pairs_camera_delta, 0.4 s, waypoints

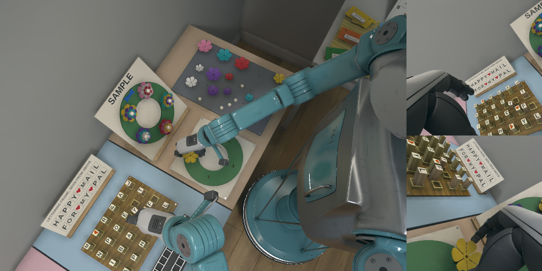R -44 64 1082, 2 35 94, -100 1 1, 34, tips 15 12 125, 15 78 126, 6 44 70. L -100 208 766, 2 34 94, 97 23 -11, 96, tips 15 12 123, 21 -106 124, 4 -106 125. Base. Camera 1092, -2 -34 -94

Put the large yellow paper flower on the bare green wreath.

R: position x=-1 y=+3 z=+6 grip=-3 thumb thumb_x=+0 thumb_y=+3 thumb_z=+0 index index_x=-1 index_y=-2 index_z=+0 middle middle_x=+0 middle_y=+0 middle_z=+0 | L: position x=+0 y=-1 z=+0 | base forward=+0 left=+0 turn_left=+0.0
